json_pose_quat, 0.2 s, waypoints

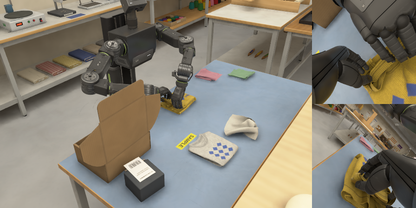R 419 -152 42, 0 37 -93, 0 93 37, 14, tips 12 25 104, 18 51 106, 2 53 106, -12 55 104, -25 55 93. L 518 -152 42, 0 31 -95, 0 95 31, 13, tips 13 -29 105, 18 -55 106, 3 -54 105, -12 -53 103, -26 -54 93. Base. Camera 1276 -1188 882, -56 63 -55, 76 65 -4
{"right": {"position": [0.419, -0.152, 0.042], "rotation": [0.002, 0.000, -0.982, -0.187], "gripper": 0.014, "thumb": [0.012, 0.025, 0.104], "index": [0.018, 0.051, 0.106], "middle": [0.002, 0.053, 0.106], "ring": [-0.012, 0.055, 0.104], "little": [-0.025, 0.055, 0.093]}, "left": {"position": [0.518, -0.152, 0.042], "rotation": [0.000, 0.001, 0.988, 0.156], "gripper": 0.013, "thumb": [0.013, -0.029, 0.105], "index": [0.018, -0.055, 0.106], "middle": [0.003, -0.054, 0.105], "ring": [-0.012, -0.053, 0.103], "little": [-0.026, -0.054, 0.093]}, "base": [0.000, 0.000, 0.000]}

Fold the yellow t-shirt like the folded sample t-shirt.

{"right": {"position": [0.419, -0.161, 0.042], "rotation": [0.000, 0.001, -0.990, -0.138], "gripper": 0.037, "thumb": [0.012, 0.015, 0.104], "index": [0.018, 0.064, 0.105], "middle": [0.003, 0.062, 0.105], "ring": [-0.011, 0.061, 0.102], "little": [-0.024, 0.063, 0.092]}, "left": {"position": [0.519, -0.161, 0.042], "rotation": [0.003, 0.001, 0.993, 0.115], "gripper": 0.035, "thumb": [0.013, -0.015, 0.104], "index": [0.018, -0.062, 0.106], "middle": [0.004, -0.062, 0.105], "ring": [-0.011, -0.061, 0.102], "little": [-0.024, -0.063, 0.092]}}
